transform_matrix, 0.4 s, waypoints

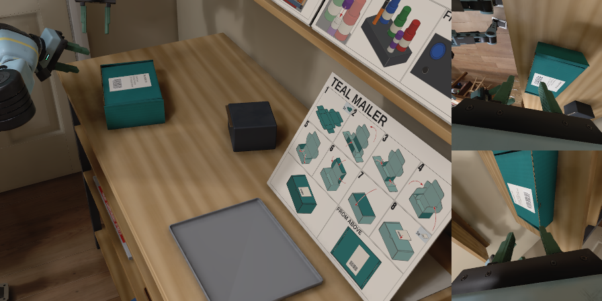R 504 5 977, 74 43 -52, -57 0 -82, 50. L 556 121 1010, -13 -43 -90, 99 -5 -12, 50. Base. Camera 598 -1407 1667, 17 79 -59, 98 -21 0
right matrix: 0.353 -0.574 0.739 0.504 -0.903 -0.004 0.429 0.005 -0.243 -0.819 -0.520 0.977; gripper: 0.050
left matrix: -0.007 0.992 -0.130 0.556 0.903 -0.049 -0.426 0.121 -0.429 -0.120 -0.895 1.010; gripper: 0.050
base: 0.000 0.000 0.000

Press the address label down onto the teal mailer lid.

right matrix: 0.353 -0.574 0.738 0.503 -0.903 -0.004 0.429 0.005 -0.243 -0.819 -0.520 0.978
left matrix: -0.007 0.991 -0.130 0.556 0.904 -0.050 -0.425 0.121 -0.428 -0.121 -0.896 1.010
